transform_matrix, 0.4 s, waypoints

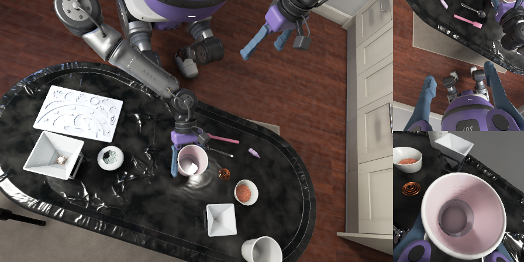R 692 -283 594, 81 -14 -57, -17 -99 1, 87. L 512 -46 853, 0 0 -100, 0 -100 0, 100. Camera 763 -483 1270, -23 36 -90, 42 87 24
right matrix: 0.564 -0.168 0.808 0.692 -0.092 -0.986 -0.141 -0.283 0.820 0.005 -0.572 0.594; gripper: 0.087
left matrix: 1.000 0.000 0.000 0.512 0.000 -1.000 0.000 -0.046 0.000 0.000 -1.000 0.853; gripper: 0.100

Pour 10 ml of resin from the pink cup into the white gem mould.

right matrix: 0.565 -0.168 0.808 0.692 -0.092 -0.986 -0.141 -0.284 0.820 0.006 -0.572 0.600; gripper: 0.085
